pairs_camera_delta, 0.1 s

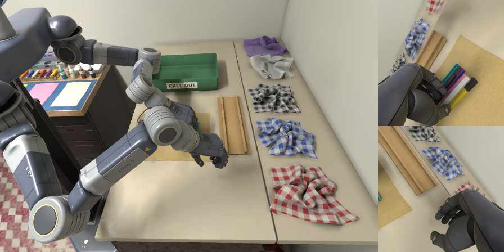R 54 101 689, 7 71 70, 92 -31 23, 21, tips 15 29 124, 21 65 125, 4 65 125, -13 66 122, -27 68 109. L -16 17 863, 12 50 86, -97 -12 21, 17, tips 15 -31 124, 21 -63 126, 4 -63 126, -13 -63 122, -28 -65 109. Base. Camera 641, -7 -72 -70

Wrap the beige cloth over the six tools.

R: grip=+1 thumb thumb_x=+0 thumb_y=-1 thumb_z=+0 index index_x=+0 index_y=+0 index_z=+0 middle middle_x=+0 middle_y=+0 middle_z=+0 ring ring_x=+0 ring_y=+0 ring_z=+0 little little_x=+0 little_y=+0 little_z=+0 | L: position x=+0 y=+0 z=+0 grip=+1 thumb thumb_x=+0 thumb_y=+0 thumb_z=+0 index index_x=+0 index_y=+0 index_z=+0 middle middle_x=+0 middle_y=+0 middle_z=-1 ring ring_x=+0 ring_y=+0 ring_z=+0 little little_x=+0 little_y=+0 little_z=+0 | base forward=+0 left=+0 turn_left=+0.0
